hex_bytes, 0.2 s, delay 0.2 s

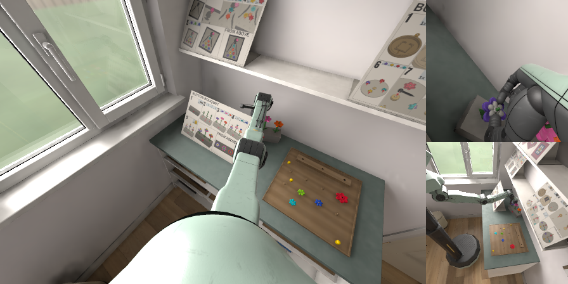R 257 687 745, -1 100 -7, 30 7 95, 13, tips 22 33 129, 24 78 131, 8 53 80, -13 50 72. Base. Camera 1618, 0 77 64, 100 0 0

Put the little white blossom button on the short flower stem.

8047FA808800800800E8E800800800800800800800800800800800800800800800
